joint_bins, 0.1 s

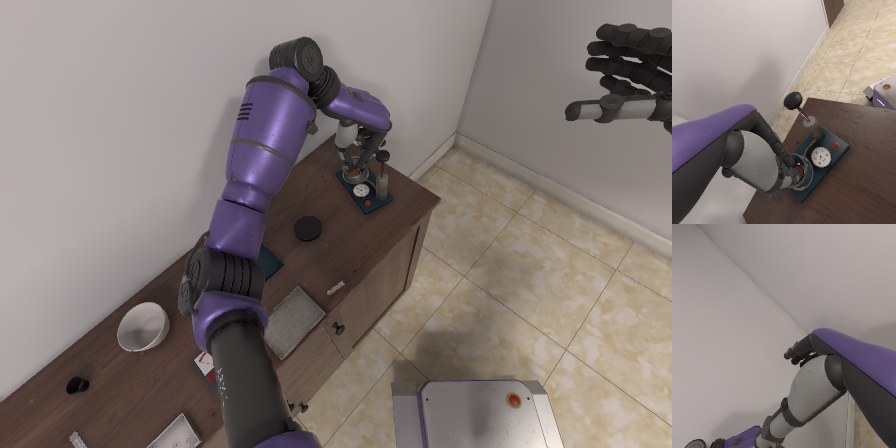R joints 52 34 -50 139 0 -74 139, 724 -45 389, 53 84 -11, 85 -53 2, 168, tips 26 -18 216, 37 182 218, 7 183 219, -22 184 213, -49 181 180. L joints 65 33 -39 74 78 -91 -49, 865 345 62, -2 11 -99, -24 96 11, 3, tips 28 -48 220, 32 -78 216, 11 -76 130, -18 -70 116, -39 -68 105. Torso joints 393. Camera 251 346 747, 51 9 -85, -1 -99 -11

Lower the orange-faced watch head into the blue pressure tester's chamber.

128 128 128 128 128 128 128 255 128 128 128 128 128 128 128 128 128 128 128 128 128 128 128 128 128 128 128 128 128 128 8 128 130 127 128 128 128 128 128 128 128 128 128 128 128 128 128
